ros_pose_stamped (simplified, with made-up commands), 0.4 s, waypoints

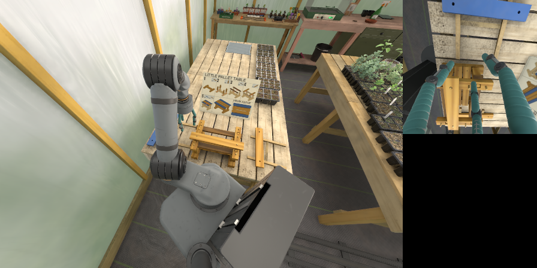R 437 -207 186, 1 -2 -100, 97 -23 2, 82. Base. Camera -9 117 833, 41 -42 -81, -72 -70 0
pose: {position: {x: 0.4367, y: -0.2066, z: 0.1864}, orientation: {x: 0.783, y: 0.622, z: 0.000, w: 0.012}}
gripper: {position: 0.0818}
base: {forward: 0.0000, left: 0.0000, turn_left: 0.000}

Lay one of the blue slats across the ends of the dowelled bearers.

pose: {position: {x: 0.5595, y: -0.1819, z: 0.1140}, orientation: {x: 0.626, y: 0.780, z: 0.003, w: 0.011}}
base: {forward: 0.0001, left: 0.0001, turn_left: 0.000}
